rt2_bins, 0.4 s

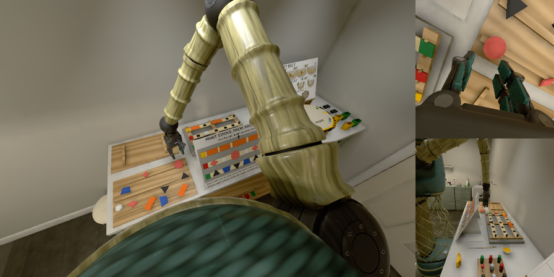R 653 -103 95, 0 0 -100, -14 99 0, 46. Base. Head -27 50. Camera 120 -37 819, 58 -29 -76, -45 -89 0

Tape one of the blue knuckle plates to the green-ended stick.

0 66 192 126 128 129 97 150 128 128 128 128 128
